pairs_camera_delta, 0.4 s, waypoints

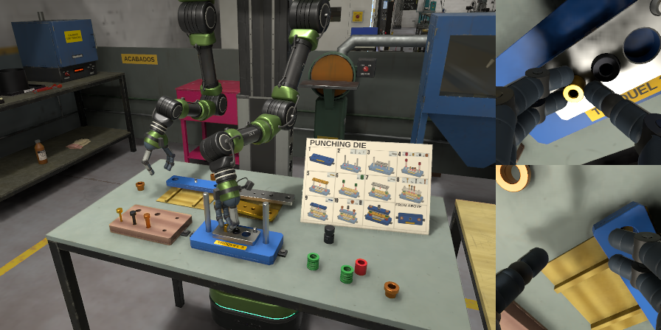R -336 14 1407, 3 91 40, 75 -29 60, 49, tips 0 -34 146, 12 32 147, -12 32 147. L -59 176 1085, -3 88 47, 49 43 -76, 10, tips 0 13 145, 12 -12 146, -12 -16 147. Base. Camera 1540, -2 -92 -40

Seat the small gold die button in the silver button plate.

R: position x=+0 y=+0 z=+0 rotation rx=+0.0 ry=-0.5 rz=+0.0 grip=+1 thumb thumb_x=+0 thumb_y=-1 thumb_z=+0 index index_x=+0 index_y=+0 index_z=+0 middle middle_x=+0 middle_y=+1 middle_z=+0 | L: position x=+0 y=+0 z=+0 rotation rx=+0.4 ry=+0.2 rz=-0.6 grip=+7 thumb thumb_x=+0 thumb_y=+4 thumb_z=+0 index index_x=+0 index_y=-5 index_z=+0 middle middle_x=+0 middle_y=-1 middle_z=+0 | base forward=+0 left=+0 turn_left=+0.0
